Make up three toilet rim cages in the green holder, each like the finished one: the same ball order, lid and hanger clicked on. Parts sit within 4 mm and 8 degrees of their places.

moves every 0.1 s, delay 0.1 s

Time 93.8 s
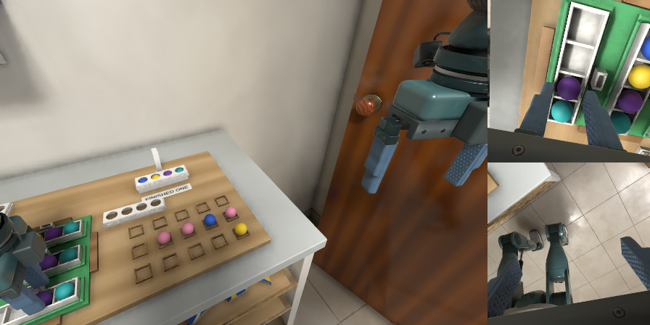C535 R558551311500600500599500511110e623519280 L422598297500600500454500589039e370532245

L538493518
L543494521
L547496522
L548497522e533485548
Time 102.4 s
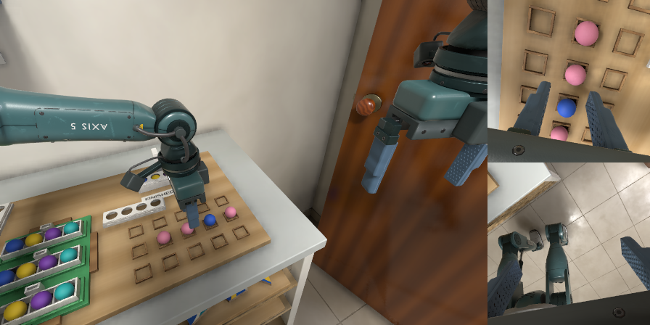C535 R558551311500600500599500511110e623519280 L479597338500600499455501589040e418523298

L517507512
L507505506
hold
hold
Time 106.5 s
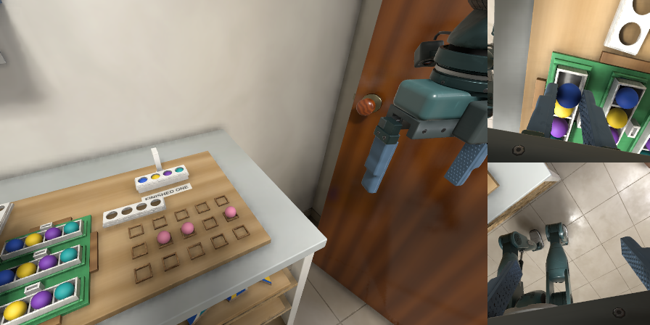C535 R558550311500600500599500511110e623519280 L405598289500600500455500589025e368542223

hold
hold
L500503501
L500507501
L500508501
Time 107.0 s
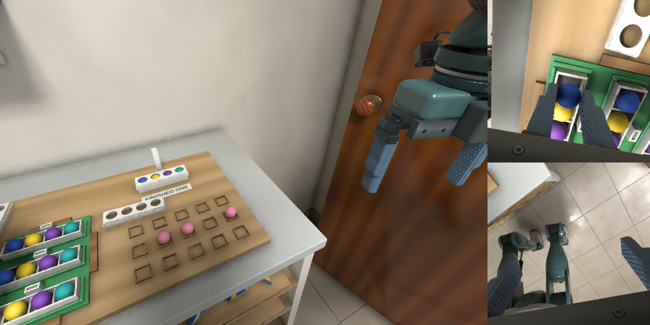C535 R558550311500600500599500511110e623519280 L405599289500600500455500589025e368542224

L500506500500500500508
L500504500
hold
hold
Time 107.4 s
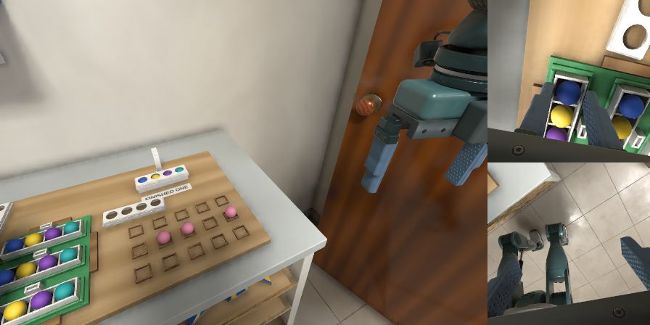C535 R558550311500600500599500511110e623519280 L405601289500600500455500589033e368542224

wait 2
L499495500
L496490499500500500524
L486490498
L475493498500501500500
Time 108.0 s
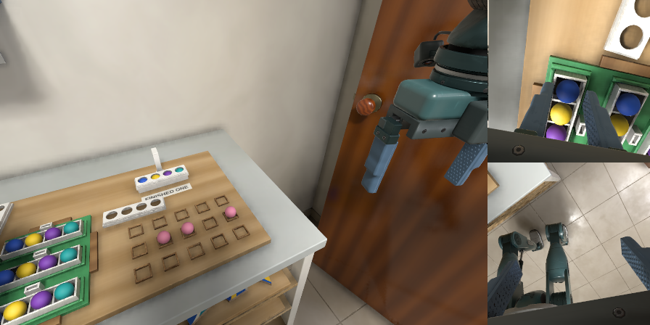C535 R558550311500600500599500511110e623519280 L404598289500600500455500589041e368543222

L464497496500502500500
L457498496500502500500
L453500495500502500500
L453502495500502500500
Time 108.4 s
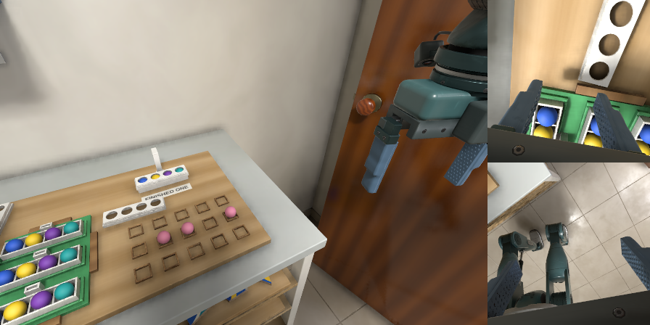C535 R558550311500600500599500511110e623519280 L387597288500600500457500590057e370548214

L458504495499502501500e502506491
L464504496499502501500e502507494
L474505498
L484505499500501501500
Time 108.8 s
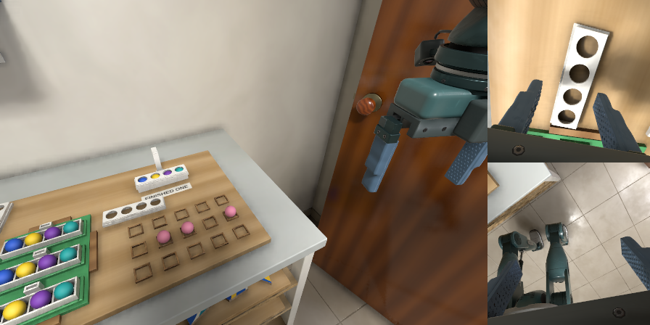C535 R558551311500600500599500511110e623519280 L370598286500600500460500592057e371550211

L492504499
L498501500
hold
hold
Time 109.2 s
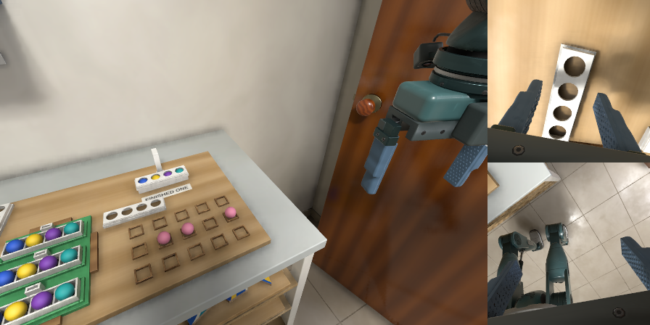C535 R558551311500600500599500511110e623519280 L367600286500600500460500592057e371550211

L501506501
L501512501
L500514501
L500512500
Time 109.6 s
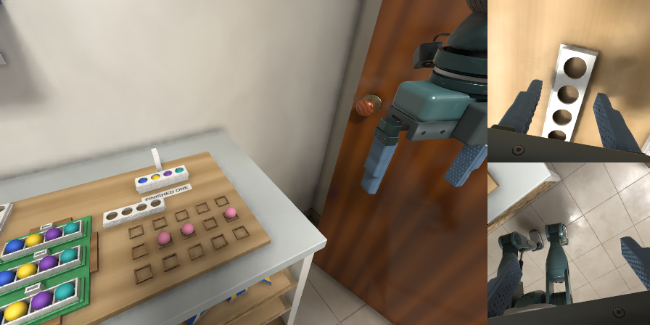C535 R558551311500600500599500511110e623519280 L367604286500600500460500592057e370550211

L500508500
hold
hold
L500499500500500500475
hold
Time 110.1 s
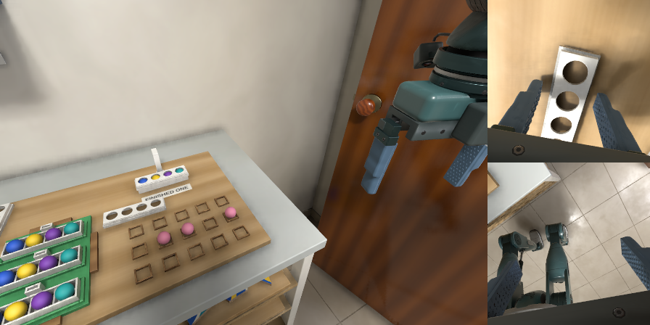C535 R558551311500600500599500511110e623519280 L367606286499600500460500592057e370550211

L500500500
hold
hold
hold
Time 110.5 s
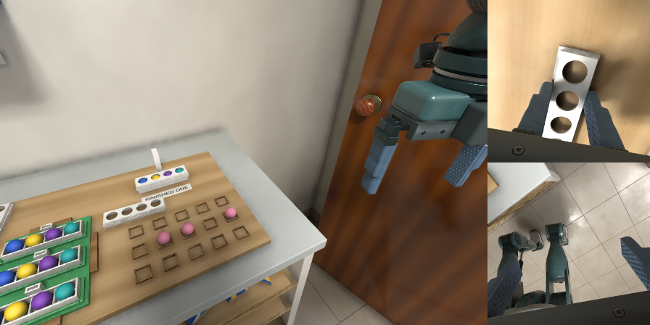C535 R558551311500600500599500511110e623519280 L367606286499600500460500592035e370550211

hold
L500501500500500500496
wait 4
L501493500
L504484501
L516476503
L530473505500499499500
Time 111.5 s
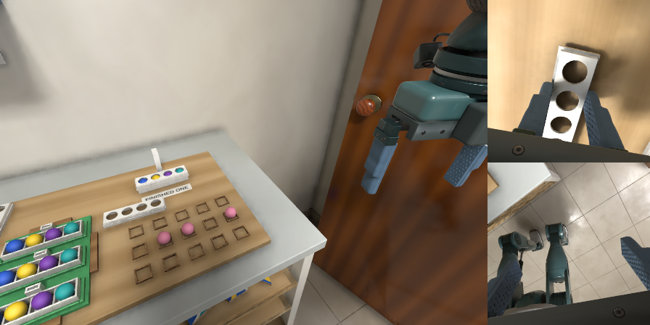C535 R558551311500600500599500511110e623519280 L369602286500600500460500592035e370549211

L542477506500498499500
L549484507500498500500
L552491508500498500500
L554495508500498499500
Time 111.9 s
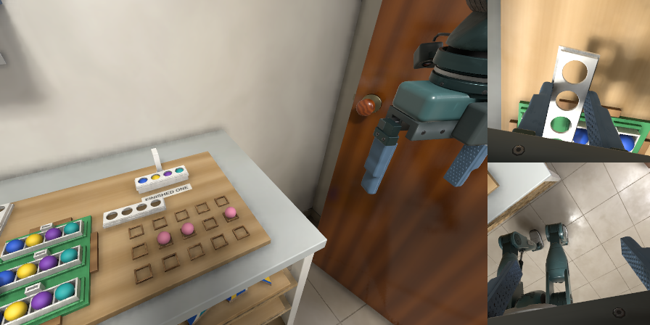C535 R558551311500600500599500511110e623519280 L388593289499600500458500591035e369545218

L552500508500498499500
L545505507500498499500
L531509504
L518511502
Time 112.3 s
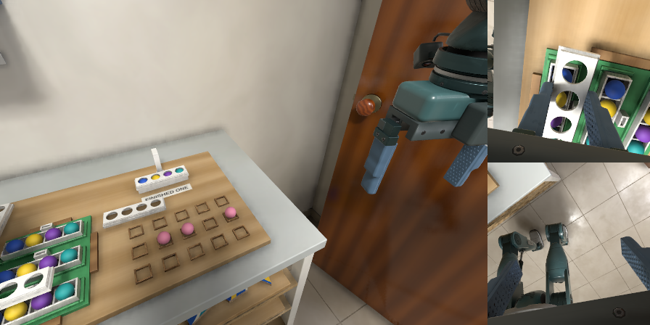C535 R558551311500600500599500511110e623519280 L408593292500600499455500589035e368539229

L508507501
L502502501
hold
hold
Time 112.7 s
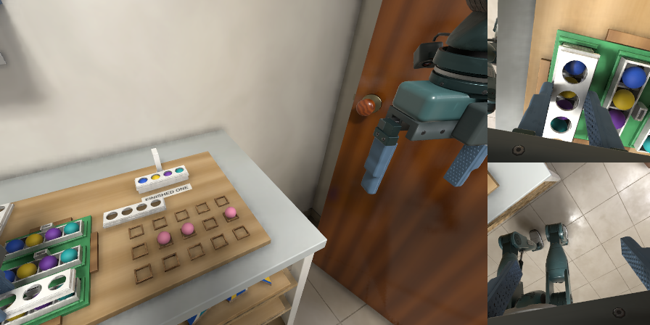C535 R558551311500600500599500511110e623519280 L412596292500600500455500589035e368539231

L499504500500499501500
L499508500
L499509500
L499508500
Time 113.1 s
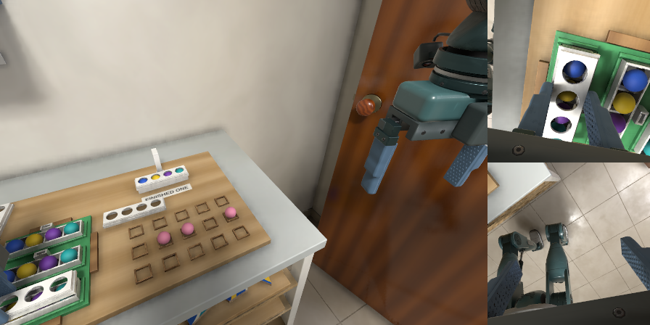C535 R558551311500600500599500511110e623519280 L411599292499600500454500589035e368539231

L500506500
L500505500
L500508500
L500511500
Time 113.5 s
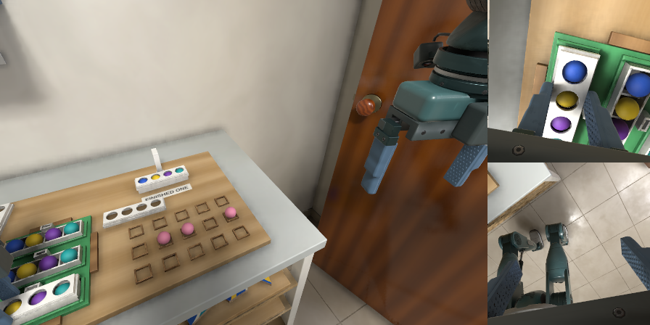C535 R558551311500600500599500511110e623519280 L411601292499600500454500589035e368539231

L500515500
L500518500
L500517500
L500516500499500500500
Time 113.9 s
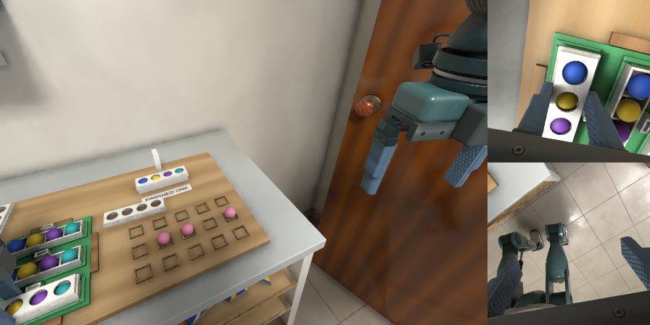C535 R558551311499600501599500511110e623519281 L411602293499600500454499589036e368540232

L500511500
L500505500
L500499500
L500494500
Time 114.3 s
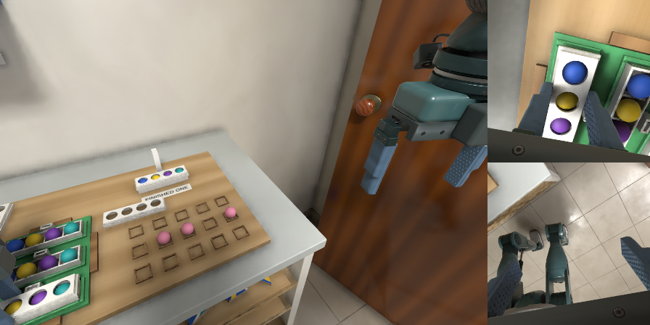C535 R558551311500600500599500511110e623519280 L411601292499600499454500589035e368539232

L500493500
hold
hold
hold
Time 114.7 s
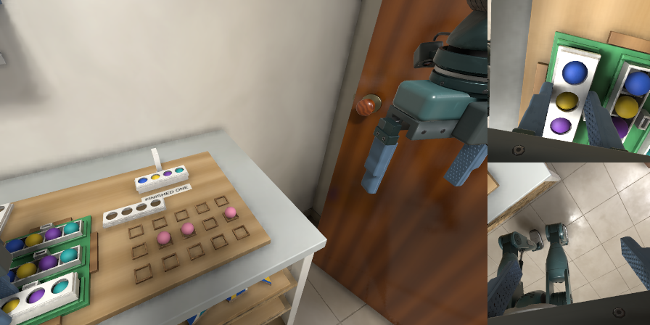C535 R558551311500600500599500511110e623519280 L411600292499600499454500589035e368539232

hold
L500500500
L500504500
L500507500500500500513
L500505500
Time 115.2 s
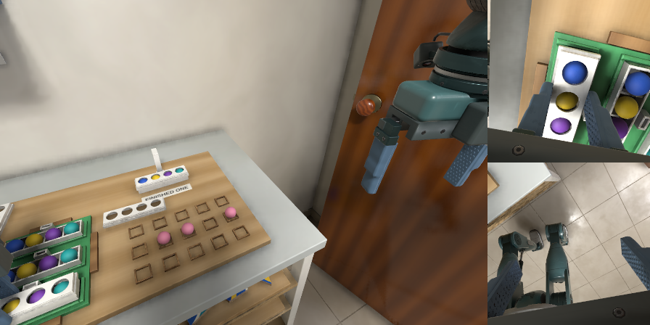C535 R558551311500600500599500511110e623519280 L411601292499600499454500589035e368539232

hold
hold
hold
hold
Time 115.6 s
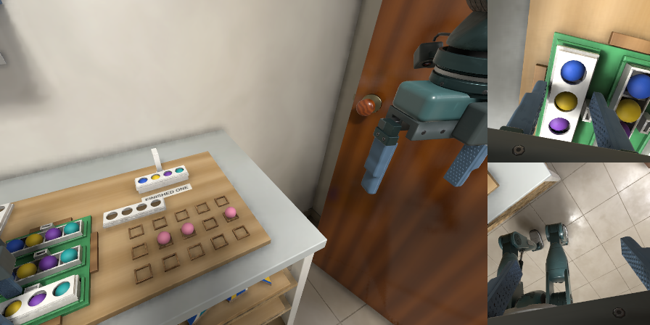C535 R558551311500600500599500511110e623519280 L411602292499600499454500589048e368540232

L499493500
L497486503500497500509
L488484511500488500500
L477486519500480500500
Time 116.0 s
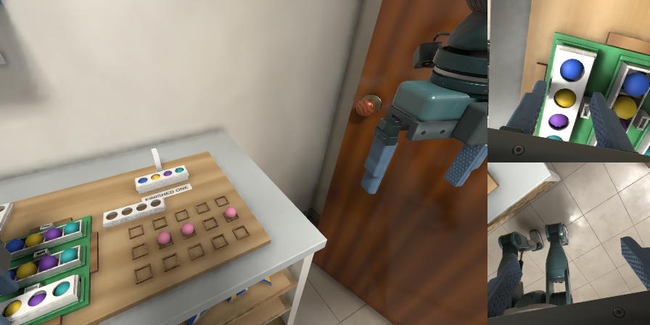C535 R558551311500600500599500511110e623519280 L410598294499600499451500587057e368539232

L469490525500473499500
L465494530501468499500
L463497531500466500500
L463498531500466501500
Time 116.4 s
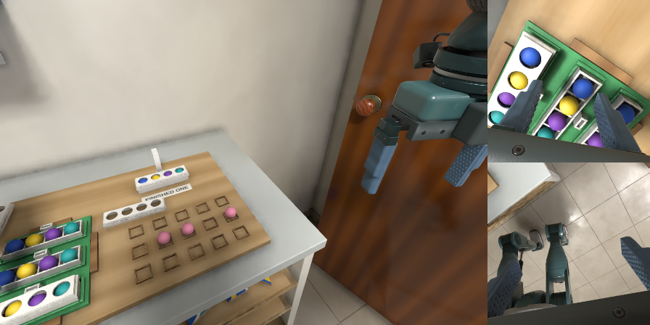C535 R558551311500600500599500511110e623519280 L396594305501600499419501558057e369537236

L463500532501466501500e503493519
L463502532501467501500e505491523
L463504531500467500500
L463505531501466500500
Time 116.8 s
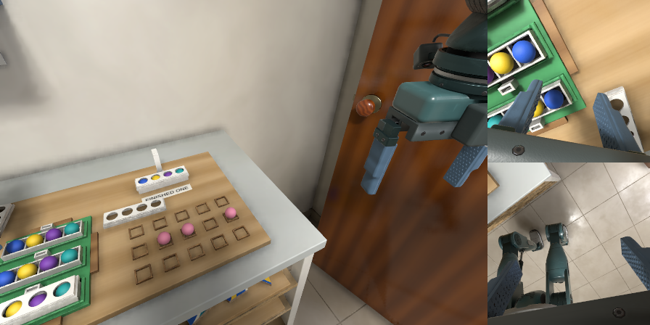C535 R558550311500600500599500511110e623519280 L378594321501600499400501504057e371534246

L465508529501468501500
L469510526501472501500
L477512519500480501500
L487512511500489501500
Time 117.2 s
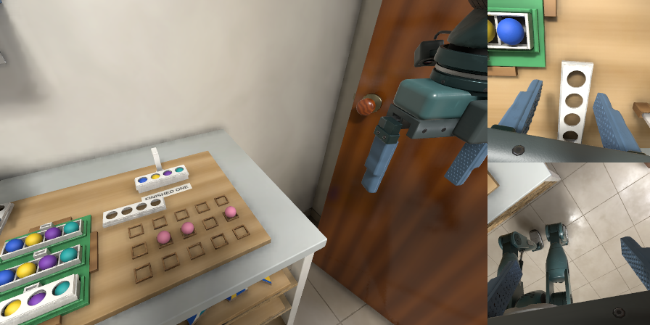C535 R558550311500600500599500511110e623519280 L365597331501600500406501465057e374534258

L494507505501495501500
hold
hold
L500500500500500500500
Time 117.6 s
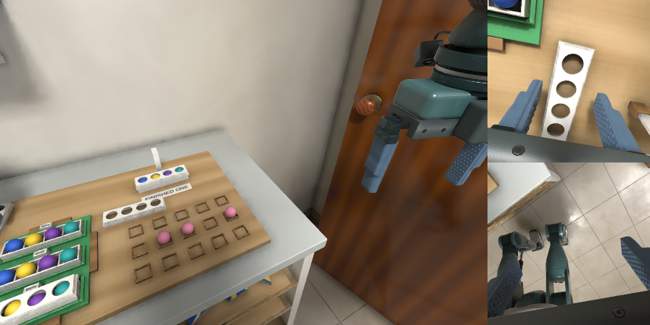C535 R558550311500600500599500511110e623519280 L363600333500600500409500459057e375534259

hold
L501501500
L501506500
L501512501499500500500
L501515501
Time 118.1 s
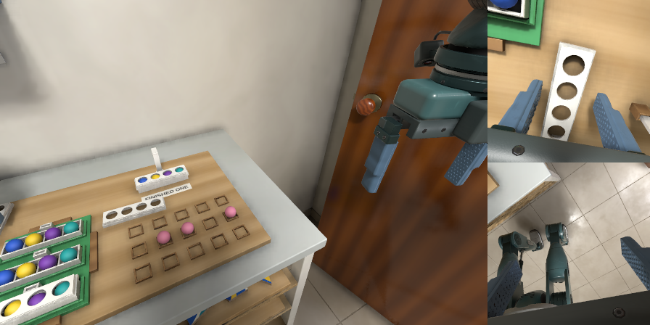C535 R558550311500600500599500511110e623519280 L363602333500600500409500459057e375535260

L500514500
L500508500
hold
hold
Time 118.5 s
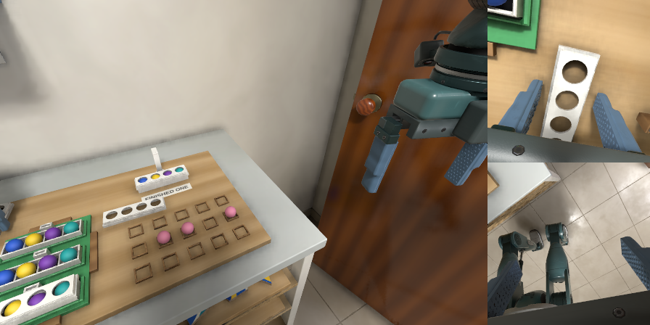C535 R558550311500600500599500511110e623519280 L364606333500600499409500459057e375537261

L500500500500500500475
hold
hold
hold
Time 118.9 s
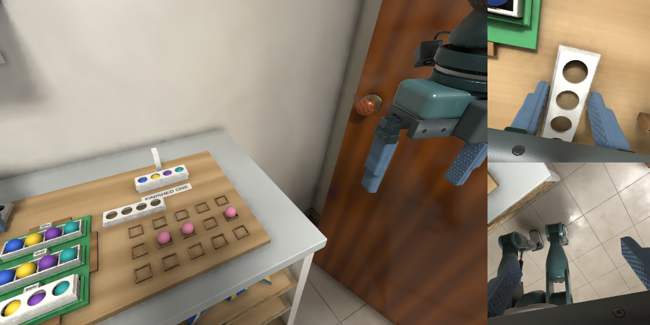C535 R558550311500600500599500511110e623519280 L364606333500600499409500459036e375537261

hold
hold
L500500500500500500496
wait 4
L501493499500501500500
L504485497500504500500
L512480493500514500500
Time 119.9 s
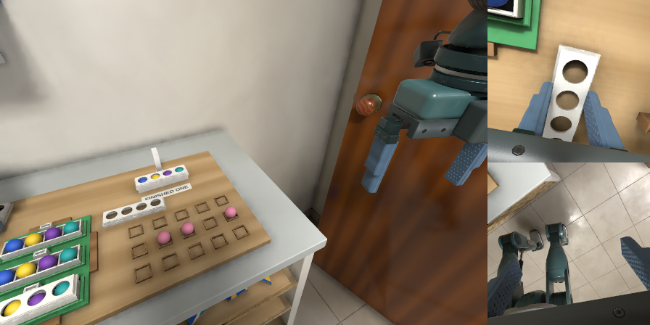C535 R558550311500600500599500511110e623519280 L364604333500600499408500460035e375536259

L521479487500523500500
L527481484500529500500
L529484482500532500500e494493481
L530488482499533500500
